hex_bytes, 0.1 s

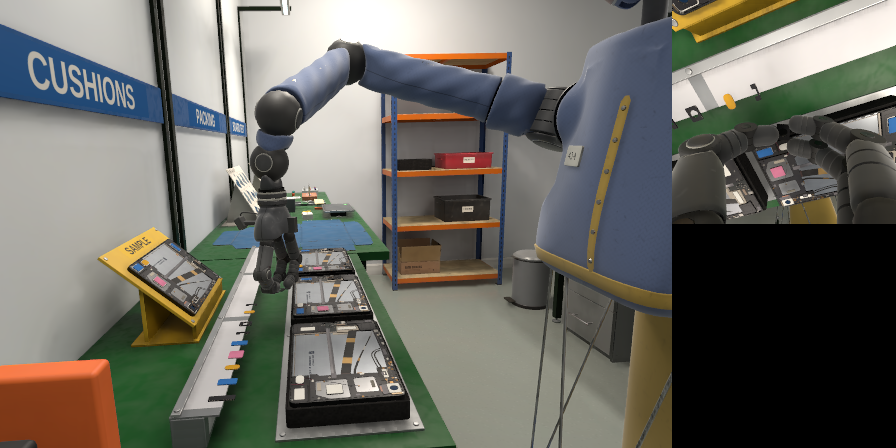R -128 293 852, 2 100 -1, 30 1 95, 10, tips 0 -18 158, 15 15 160, -15 15 160. Base. Camera 1163, -1 18 98, 100 3 0

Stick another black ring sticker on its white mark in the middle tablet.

6FE8427FA80B80D9B7F40800800800800800800800800800800800800
